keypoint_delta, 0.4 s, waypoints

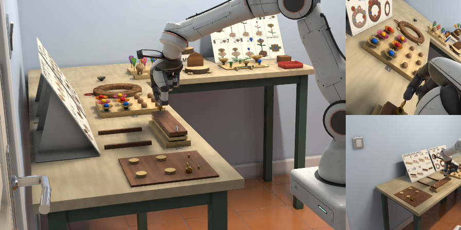R -59 488 1953, -3 100 4, -24 -4 97, 22, tips 24 37 154, 24 95 156, 9 64 89, -14 61 80, -31 59 72. Base. Camera 562, -1 26 97, 100 3 0

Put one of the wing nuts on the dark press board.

R499508499499500509503501493t500505498i501494499m500499501r499500500l501500500 B500500500
